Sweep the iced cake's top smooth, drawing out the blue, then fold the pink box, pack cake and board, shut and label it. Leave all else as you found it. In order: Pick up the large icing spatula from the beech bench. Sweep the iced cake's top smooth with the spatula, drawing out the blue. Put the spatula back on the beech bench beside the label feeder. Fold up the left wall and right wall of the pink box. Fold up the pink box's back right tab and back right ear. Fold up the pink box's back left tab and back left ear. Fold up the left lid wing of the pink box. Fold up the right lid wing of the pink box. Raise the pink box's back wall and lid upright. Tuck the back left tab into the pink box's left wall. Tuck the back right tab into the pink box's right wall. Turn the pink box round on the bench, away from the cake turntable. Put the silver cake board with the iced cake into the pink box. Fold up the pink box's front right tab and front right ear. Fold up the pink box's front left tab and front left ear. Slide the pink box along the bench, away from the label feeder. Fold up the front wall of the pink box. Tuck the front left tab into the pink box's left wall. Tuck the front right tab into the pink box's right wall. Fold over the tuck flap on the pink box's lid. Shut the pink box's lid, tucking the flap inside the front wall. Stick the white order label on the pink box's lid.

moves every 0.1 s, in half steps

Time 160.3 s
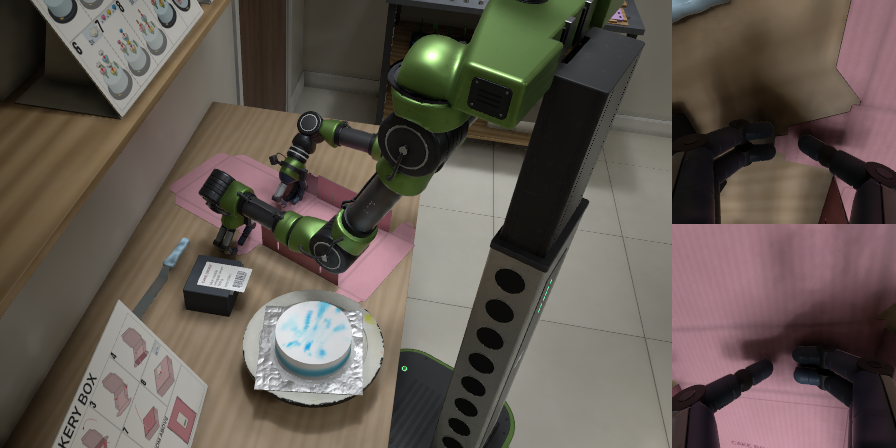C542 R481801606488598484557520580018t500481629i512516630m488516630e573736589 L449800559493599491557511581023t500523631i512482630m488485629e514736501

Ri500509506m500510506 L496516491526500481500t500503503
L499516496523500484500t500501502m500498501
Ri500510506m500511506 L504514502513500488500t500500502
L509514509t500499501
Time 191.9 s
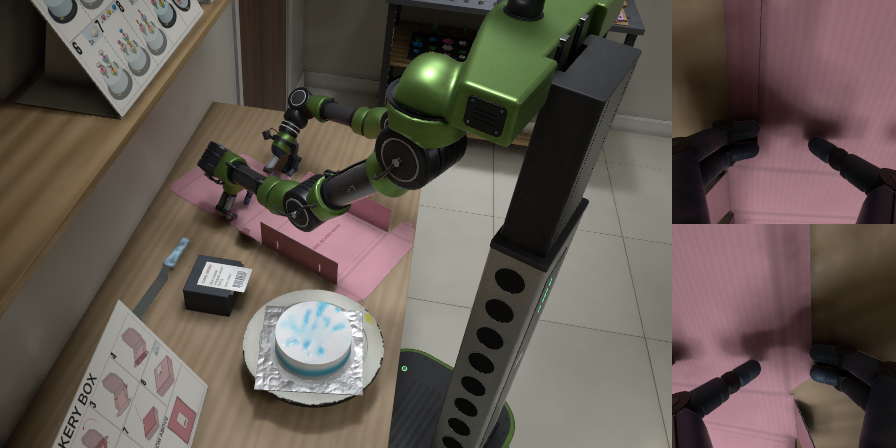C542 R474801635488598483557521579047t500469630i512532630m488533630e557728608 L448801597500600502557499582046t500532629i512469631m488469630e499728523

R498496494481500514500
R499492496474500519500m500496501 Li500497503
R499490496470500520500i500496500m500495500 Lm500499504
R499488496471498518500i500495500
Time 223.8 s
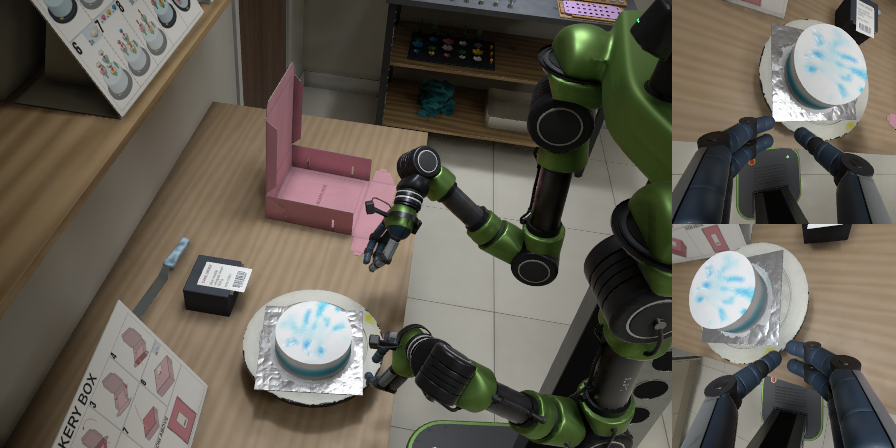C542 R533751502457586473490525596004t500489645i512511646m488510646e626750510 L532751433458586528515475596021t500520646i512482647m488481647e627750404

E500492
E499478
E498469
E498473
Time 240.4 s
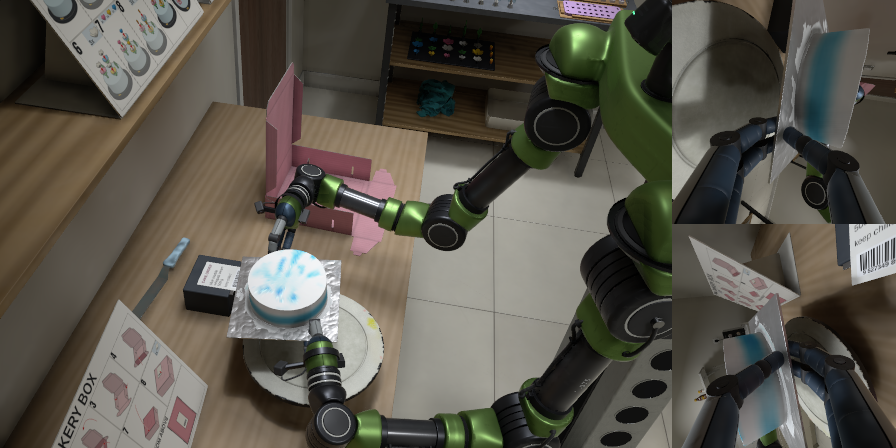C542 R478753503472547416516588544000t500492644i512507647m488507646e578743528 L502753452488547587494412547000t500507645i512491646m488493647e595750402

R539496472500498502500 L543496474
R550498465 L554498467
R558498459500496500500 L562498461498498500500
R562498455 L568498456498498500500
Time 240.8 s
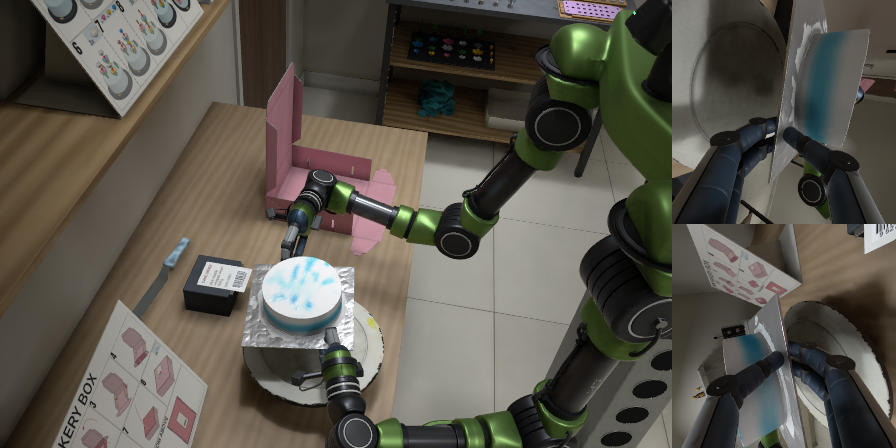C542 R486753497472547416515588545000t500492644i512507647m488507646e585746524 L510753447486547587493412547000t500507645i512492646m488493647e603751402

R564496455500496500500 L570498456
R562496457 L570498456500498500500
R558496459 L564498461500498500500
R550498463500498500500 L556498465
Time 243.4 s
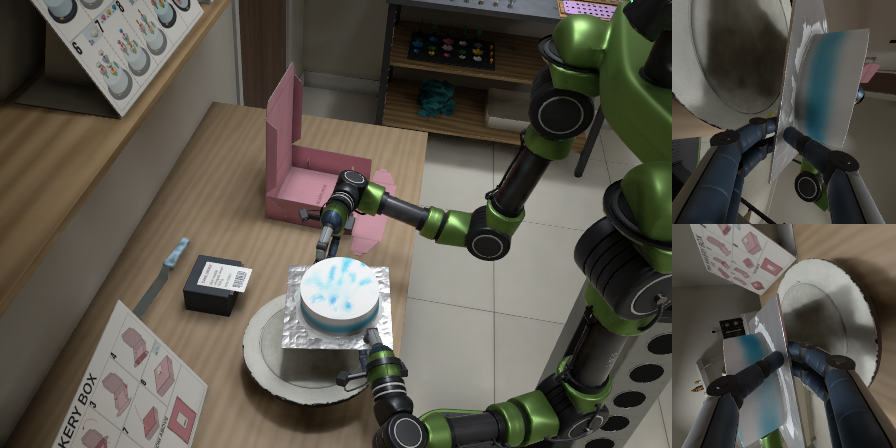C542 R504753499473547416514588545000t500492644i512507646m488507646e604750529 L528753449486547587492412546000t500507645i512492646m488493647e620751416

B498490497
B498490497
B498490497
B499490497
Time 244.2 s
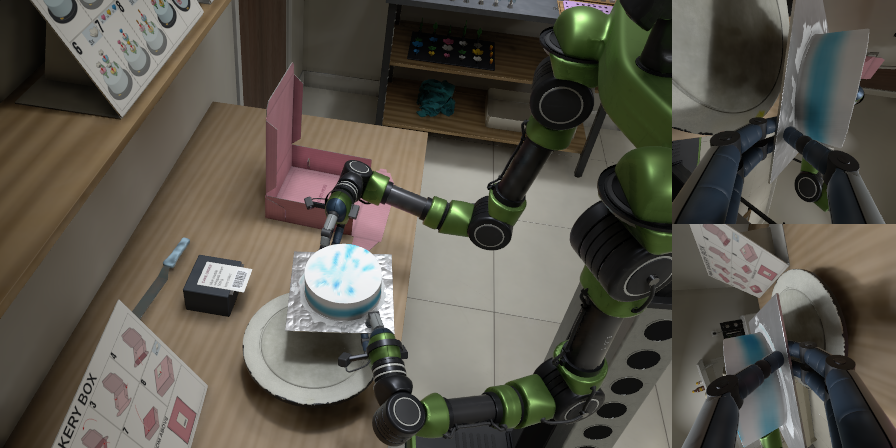C542 R506753509472547416515588544000t500492644i512507646m488507646e607750537 L530753458487547587493412547000t500507645i512492646m488493647e621751425

B499494498
B499495498
B499496499
B499497499
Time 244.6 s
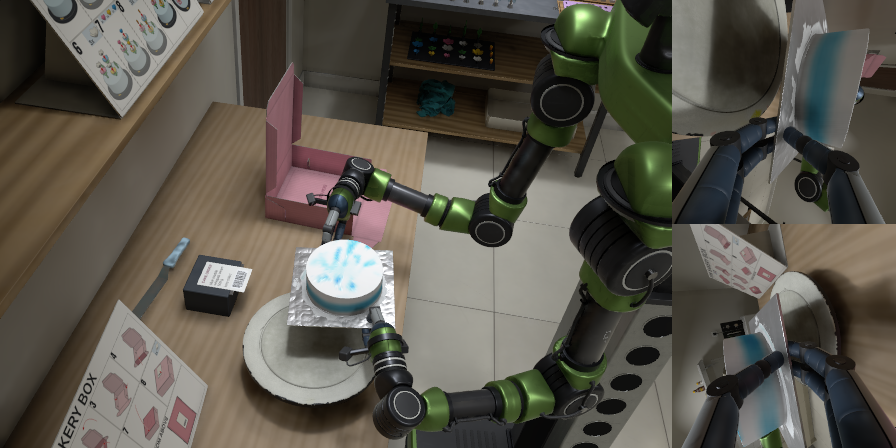C542 R507753512471547416515588544000t500492644i512507646m488507646e607750540 L530753461488547587493412547000t500507645i512492646m488493647e622751427

B500498499
hold
hold
B500499500
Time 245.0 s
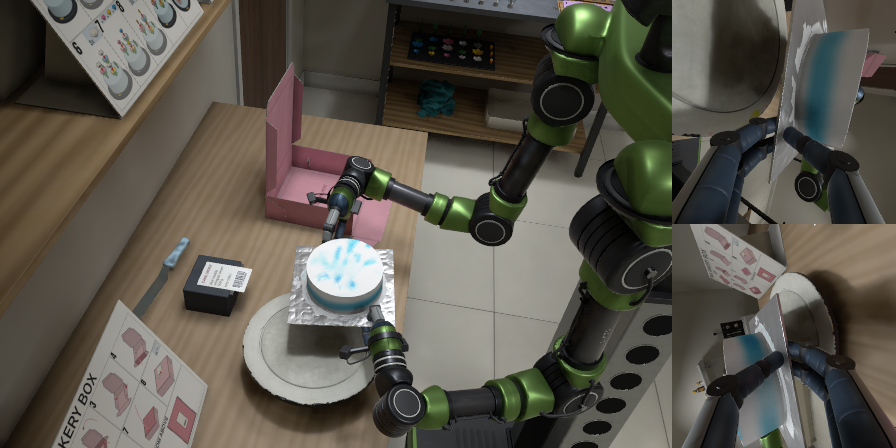C542 R507753513471547417516588544000t500492644i512507646m488507646e608750540 L530753462488547587493412547000t500507645i512492646m488493647e622751427

hold
Ri500480489m500481489 B499499500
B499499500
B500498500
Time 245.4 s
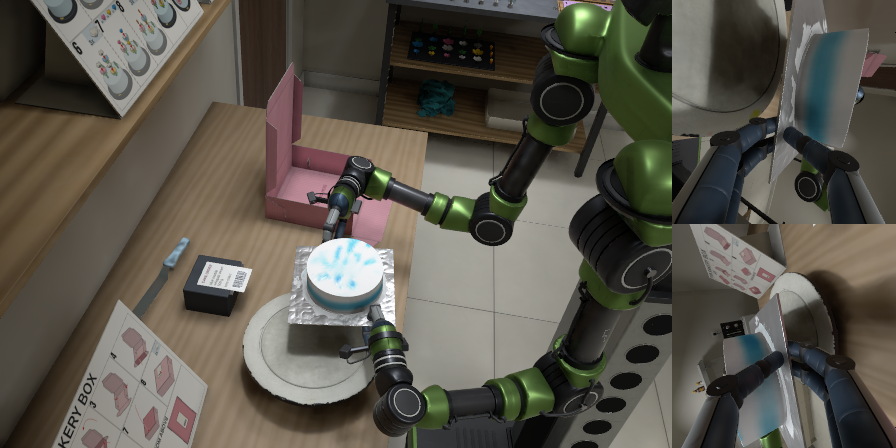C542 R507753513471547417516588544000t500492644i512507646m488506646e608750541 L531753462488547587493412547000t500507645i512492646m488493647e622751428

B500497499
B499497499
B499497499
B500497499
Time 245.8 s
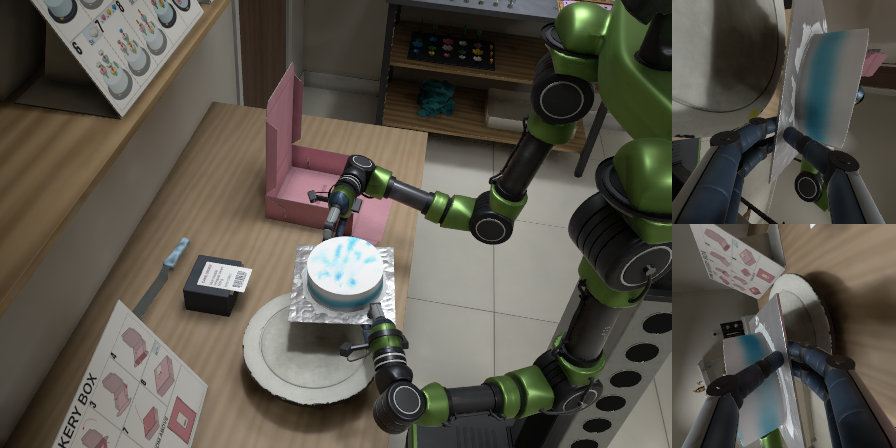C542 R507753515471547417516588544000t500492644i512507646m488506646e608750542 L531753464488547587494412547000t500507645i512492646m488493647e622751429

B500497499
B499497499
Rt500514493 B499496499
B499495499
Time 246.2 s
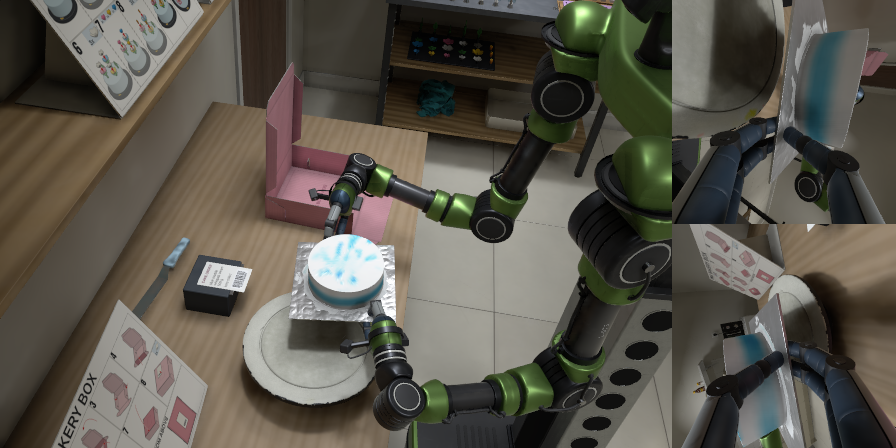C542 R508753517471547417516588544000t500492644i512507646m488506646e609750544 L531753465488547588494412547000t500507645i512492646m488493647e622751431

B499495499
B499496499
B499496499
B499495499
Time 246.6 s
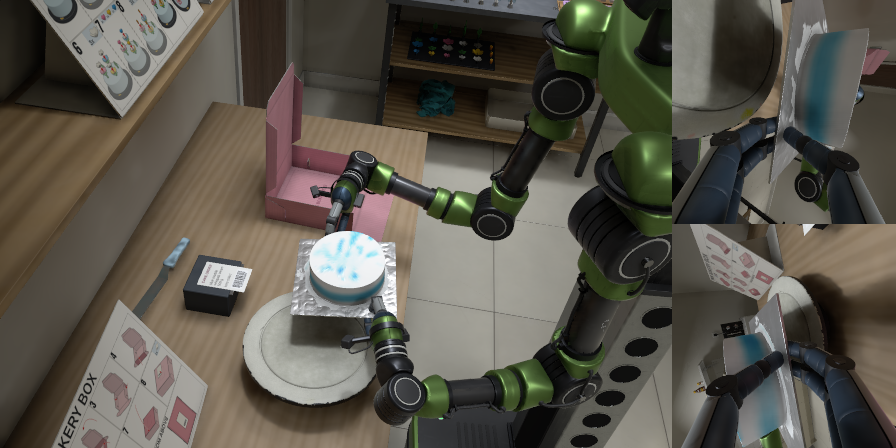C542 R509753519470547417516588544000t500492644i512507646m488506646e610750546 L532753468489547587494412547000t500507645i512492646m488493647e623751433

B499495498
B499495498
B499495499
B499494499
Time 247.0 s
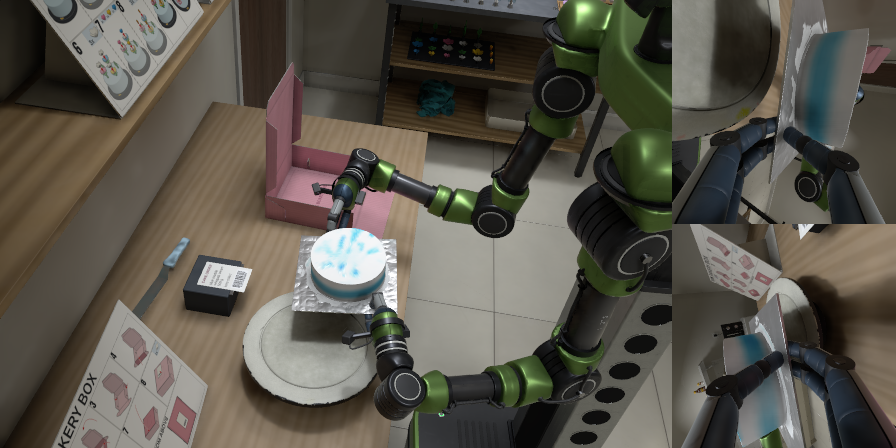C542 R509753522470547417516588544000t500492644i512507646m488506646e610750548 L532753471489547588494412547000t500507645i512492646m488493647e623751435

B499494498
B499495498
B499495499
B499495499
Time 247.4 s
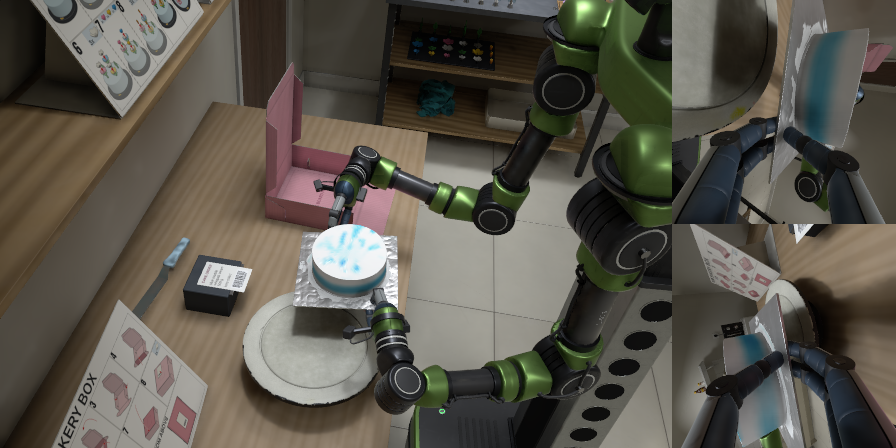C542 R510753525470547417516588544000t500492644i512507646m488506646e611750550 L533753473489547588494412547000t500507645i512492646m488493647e623751437

B499495499
B499495498
B499495498
B499495499
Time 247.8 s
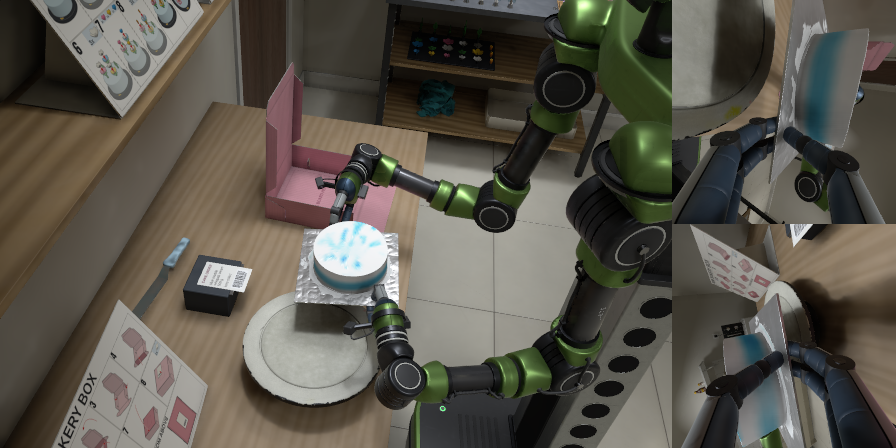C542 R511753528469547417517588544000t500492644i512507646m488506646e612750553 L533753476490547588495412547000t500507645i512492646m488493647e624751440

B500495499
B500495499
B499495499
Li500523486m500523486 B499496499
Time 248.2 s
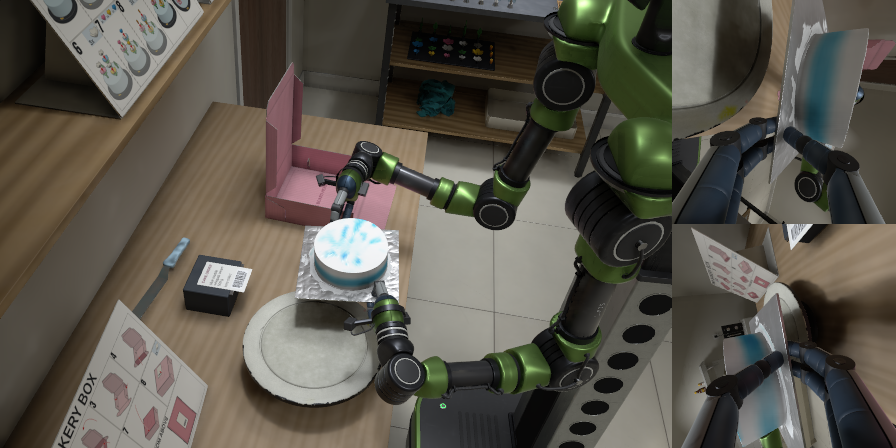C542 R511753530469547417517588544000t500492644i512507646m488506646e613750555 L534753479490547588495412547000t500507645i512492646m488493647e624751442

B499496499
Rt500514494 B499497499
B499497499
B500497499
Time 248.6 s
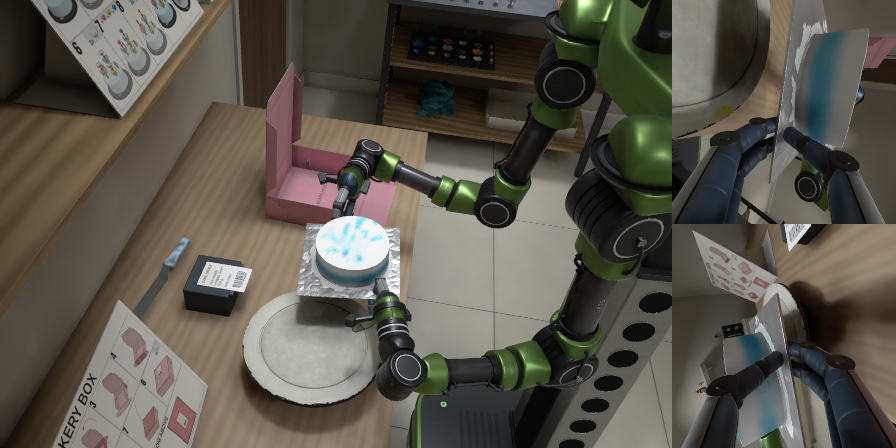C542 R512753532469547417517588544000t500492644i512507646m488506646e614750556 L534753480490547588495412547000t500507645i512492646m488493646e624751443

B500497499
B499497499
hold
B500498500
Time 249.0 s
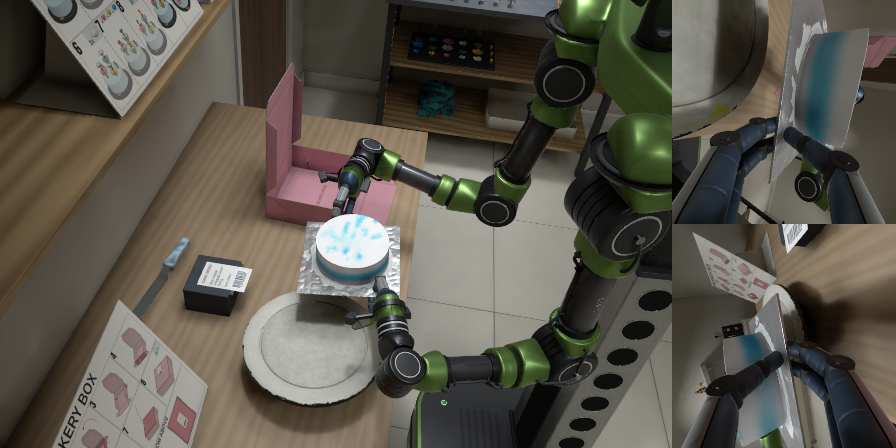C542 R513753534469547417517588544000t500492644i512507646m488506646e614750558 L535753482491547588495412547000t500507645i512492646m488493646e625751444

hold
hold
hold
B500499499
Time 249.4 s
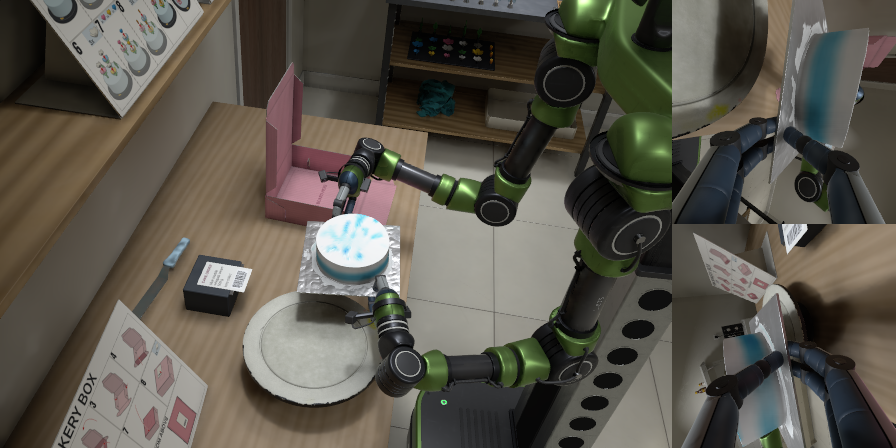C542 R513753534469547417517588544000t500492644i512507646m488506646e614750558 L534753482491547588495412547000t500507645i512492646m488493646e625751445

hold
B499499500
B499498500
B499496499
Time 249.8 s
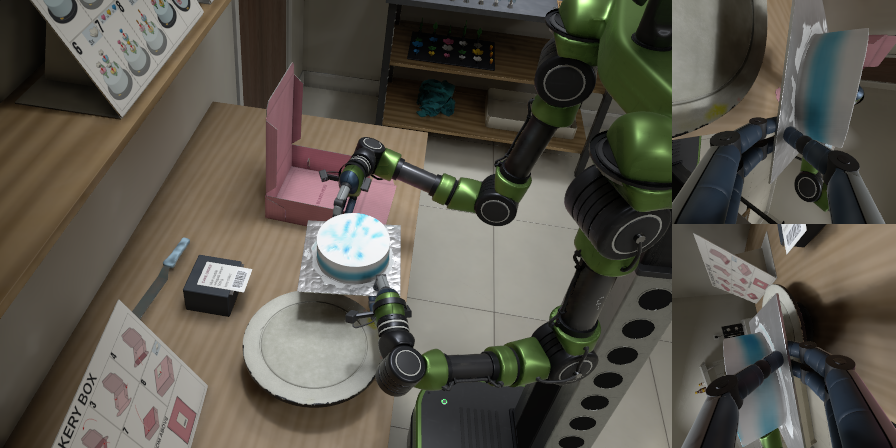C542 R513753535468547418517588544000t500492644i512507646m488506646e614750559 L535753483491547588495412547000t500507645i512492646m488493646e625751445

B499495498
B499495498
B499494498
B499493498
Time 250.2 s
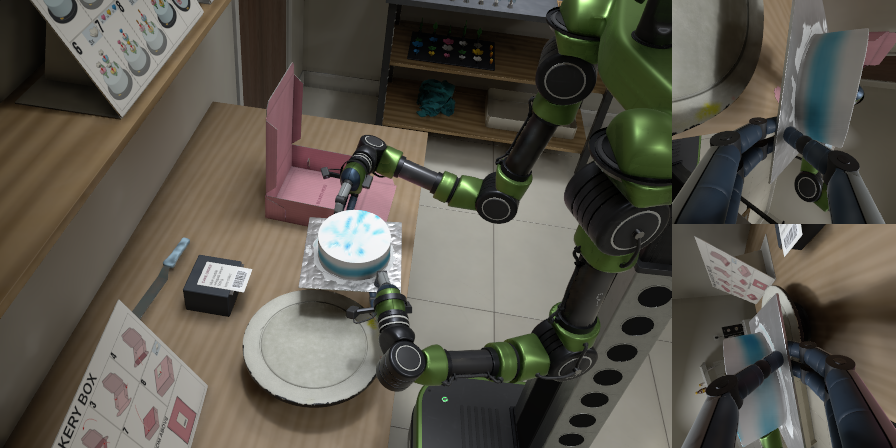C542 R514753538468547418517588544000t500492644i512507646m488506646e616750561 L535753486491547588495412547000t500507645i512492646m488493646e625751448

B499492498
B498491498
B498490498
B498490497
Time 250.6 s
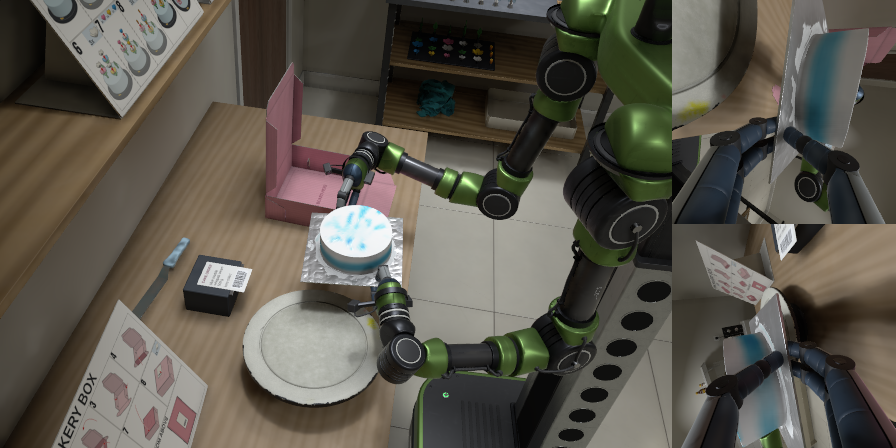C542 R515753542467547418517588544000t500492644i512507646m488506646e617750565 L536753490492547588496412547000t500507645i512492646m488493646e626751452

B498490497
B498490497
B498490497
B498490497
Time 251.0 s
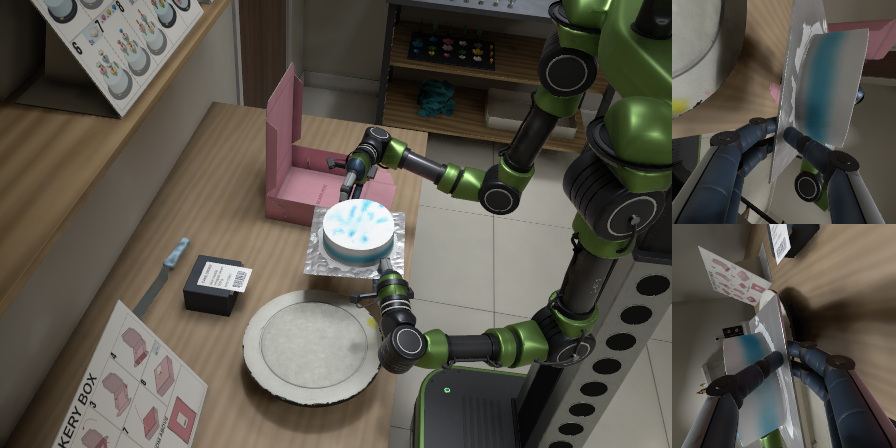C542 R517753548467547418518588543000t500492644i512507646m488506646e619750570 L538753495493547588496412547000t500507645i512492646m488493646e627751456

B498490497
B498490497
B498490498
B499490498
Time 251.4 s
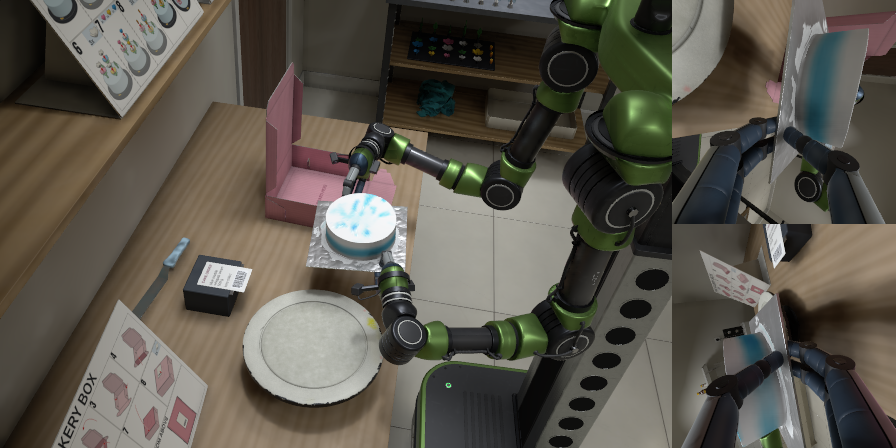C542 R519753553466547419518588543000t500492644i512507646m488506646e621750574 L539753501493547588496412547000t500507645i512492646m488493646e628751460

B499491498
B499493498
B498493498
B499494498
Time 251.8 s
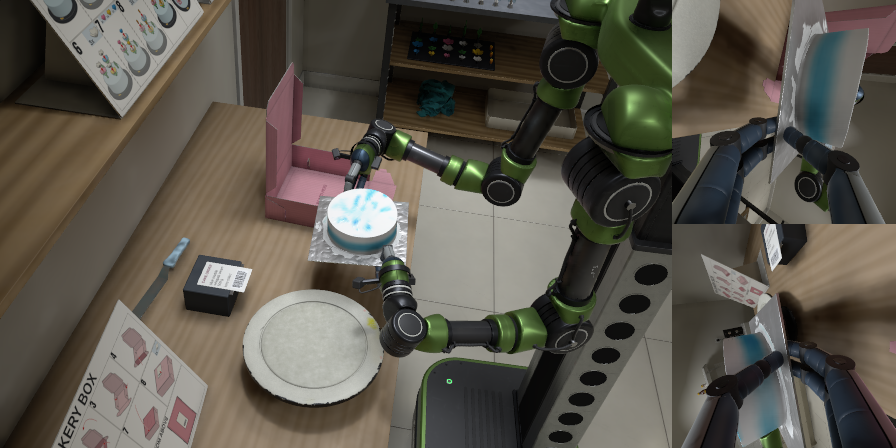C542 R520753557466547419519588543000t500492644i512507646m488506646e622750578 L540753505494547588497412547000t500507645i512492646m488493646e629751464

B499495498
B499496499
B499497499
B500498499
